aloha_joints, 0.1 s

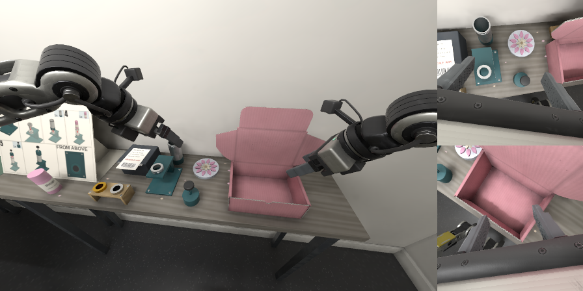R joints 89 68 -81 130 -96 68 19, 407 -178 196, 37 34 -86, 70 -72 2, 71. L joints 97 65 -80 130 -100 78 46, 430 197 244, 50 -18 -84, -34 -94 0, 110. Torso joints 439. Base. Head 6 39. Camera 125 8 474, 77 8 -63, 10 -100 0
[1.690, 1.140, -1.399, 2.261, -1.752, 1.353, 0.800, 1.00, 1.547, 1.195, -1.411, 2.272, -1.669, 1.186, 0.333, 0.65, 0.439, 0.000, 0.000, 0.000, 0.100, 0.681]

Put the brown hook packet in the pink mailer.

[1.690, 1.140, -1.399, 2.261, -1.752, 1.353, 0.800, 1.00, 1.504, 1.201, -1.422, 2.259, -1.624, 1.146, 0.146, 0.61, 0.439, 0.000, 0.000, 0.000, 0.099, 0.680]
